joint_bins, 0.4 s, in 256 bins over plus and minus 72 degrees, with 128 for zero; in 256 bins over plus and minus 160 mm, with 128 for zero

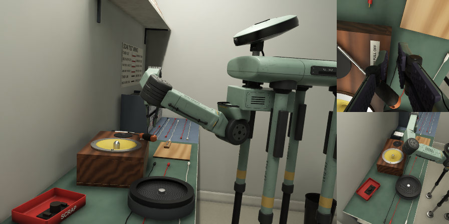R joints -19 113 74 111 63 96 -8, 538 -285 186, 0 0 -100, -100 -1 0, 16. Torso joints 612. Base. Camera 618 1108 462, -11 -98 -15, -99 10 7

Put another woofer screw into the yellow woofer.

159 124 141 120 137 122 58 33 128 128 128 128
